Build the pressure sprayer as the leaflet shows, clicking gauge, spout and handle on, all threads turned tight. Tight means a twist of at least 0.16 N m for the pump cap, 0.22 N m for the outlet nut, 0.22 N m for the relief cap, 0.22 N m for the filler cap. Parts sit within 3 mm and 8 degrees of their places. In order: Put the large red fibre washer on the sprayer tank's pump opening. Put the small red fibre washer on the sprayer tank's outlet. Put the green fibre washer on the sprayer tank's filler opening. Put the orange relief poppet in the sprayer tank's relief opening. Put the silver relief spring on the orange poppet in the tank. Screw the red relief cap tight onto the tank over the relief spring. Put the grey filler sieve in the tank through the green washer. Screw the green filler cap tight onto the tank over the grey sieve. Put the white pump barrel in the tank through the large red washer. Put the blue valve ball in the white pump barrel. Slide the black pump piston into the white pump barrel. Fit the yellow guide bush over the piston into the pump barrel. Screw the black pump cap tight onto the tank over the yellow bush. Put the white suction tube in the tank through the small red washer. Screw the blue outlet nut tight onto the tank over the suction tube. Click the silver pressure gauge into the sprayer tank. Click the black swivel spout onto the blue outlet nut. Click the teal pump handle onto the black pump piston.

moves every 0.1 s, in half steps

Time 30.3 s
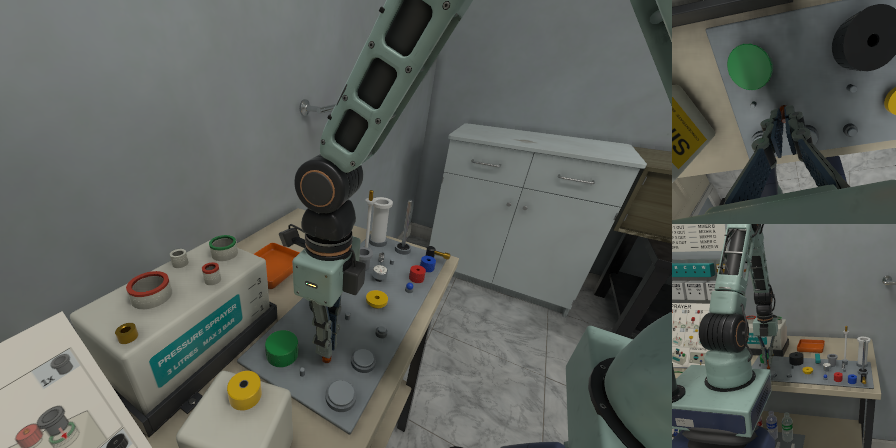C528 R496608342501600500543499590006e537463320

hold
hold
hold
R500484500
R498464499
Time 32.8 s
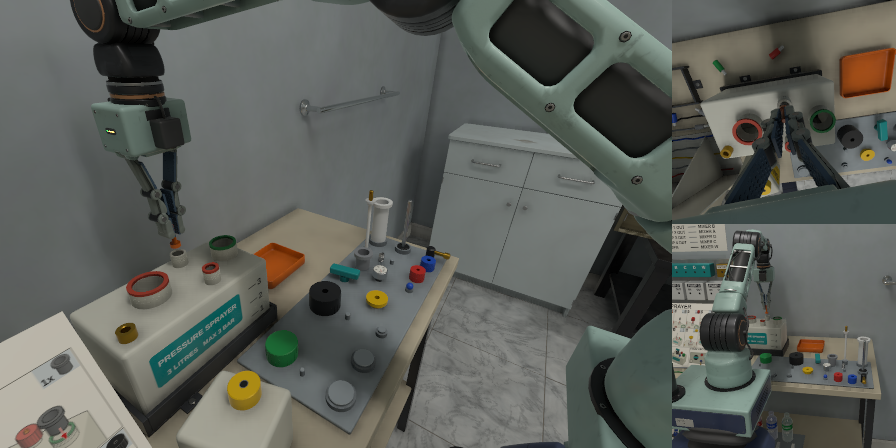C528 R432566361501600501543499590006e512486326

R499504502
R499508502
R499514502
R500520500
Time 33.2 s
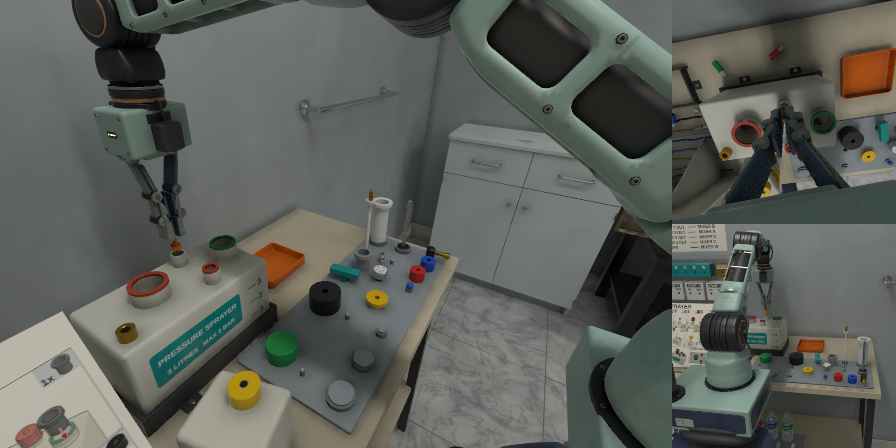C528 R432568361501600500543499590006e512487326

R500524500
R500524500
R500524500
R500522500
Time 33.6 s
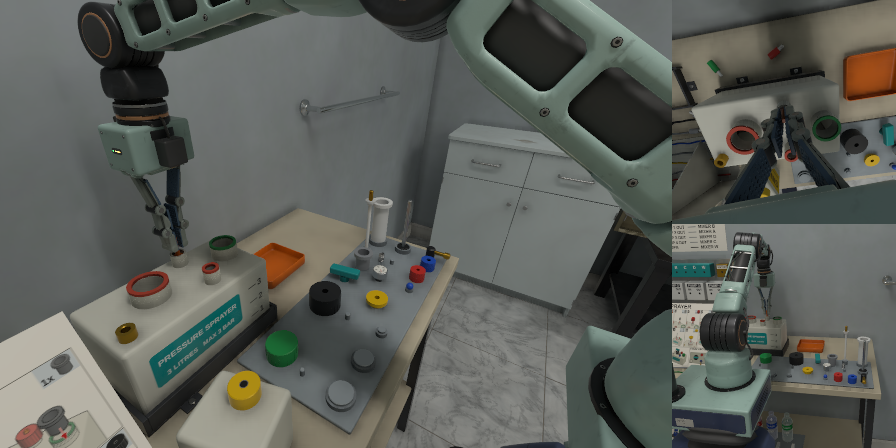C528 R432572361501600500543499590006e512488327

hold
R500504500
hold
hold
R500500500500500500510
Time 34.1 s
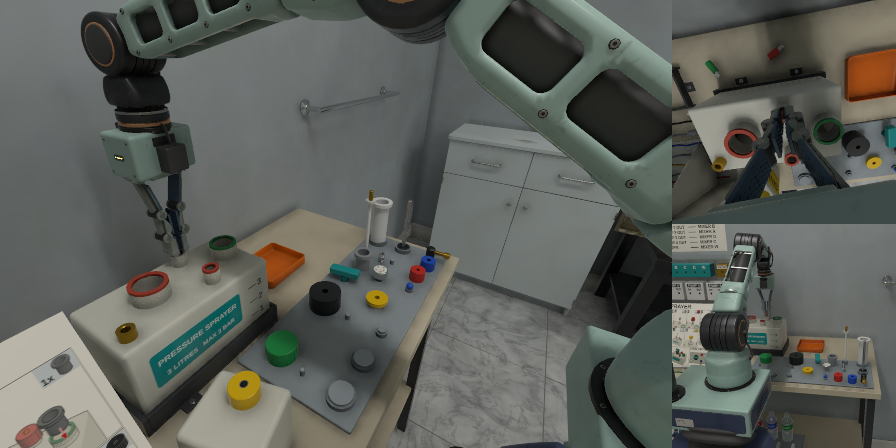C528 R432574361501600500543499590006e511488327

hold
hold
hold
hold
hold
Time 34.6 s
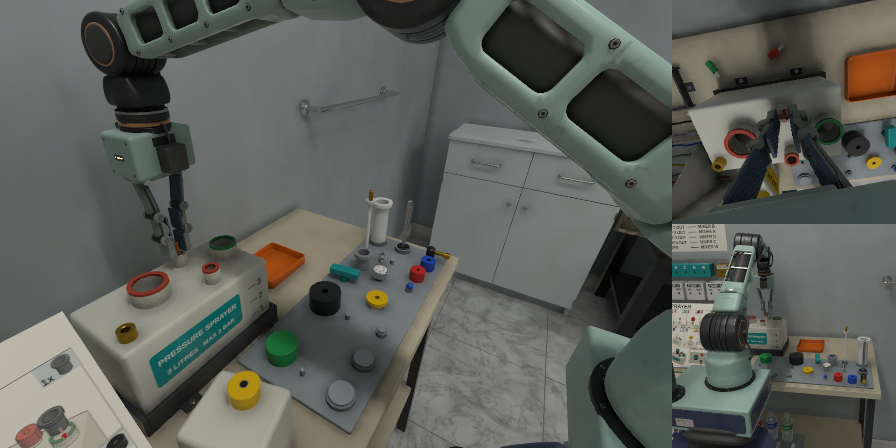C528 R432574361501600501543499590016e511488327

R500484500
R500466500
R501442498
R501424498
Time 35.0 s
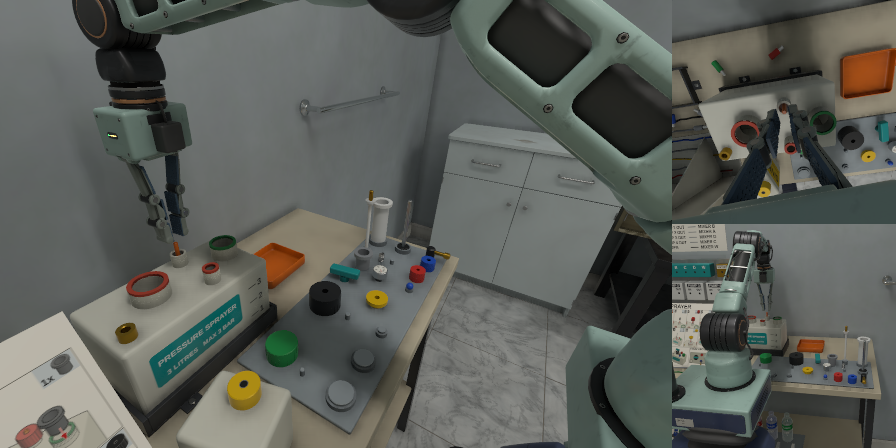C528 R432565361501600501543499590016e512487326

R501402498
R506388502
R525390514
R548400528500500500507
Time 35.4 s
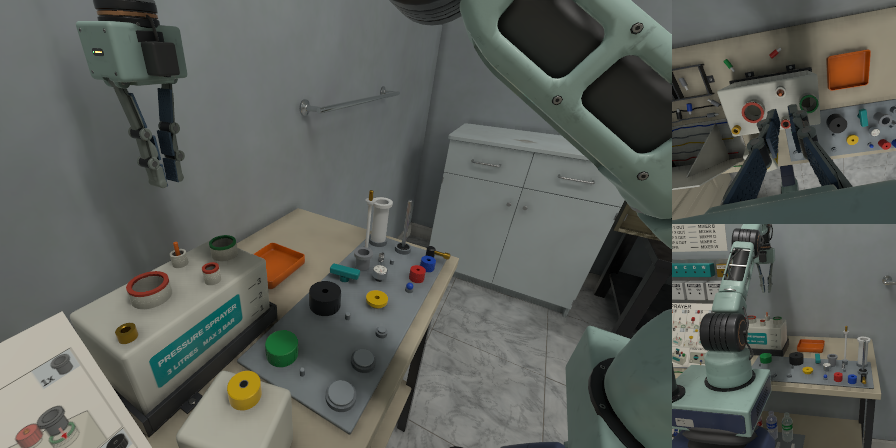C528 R436541363501600501543499590016e514484325

R576428543501500503500
R596460554501500503500
R605486559501500503500
R604502561501500504500
